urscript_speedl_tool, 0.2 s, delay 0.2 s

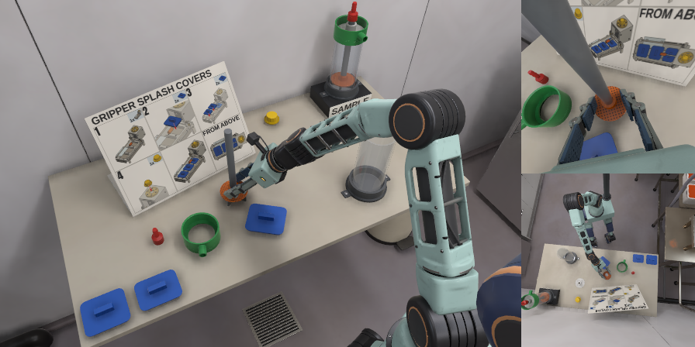R -84 940 775, -62 76 22, 34 0 94, 54. Camera 999, -1 76 65, 100 1 0

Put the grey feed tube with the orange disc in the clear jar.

speedl(in_tool([0.136, -0.002, -0.151, -0.07, 0.16, 0.08]), a=5)
rq_move(155)
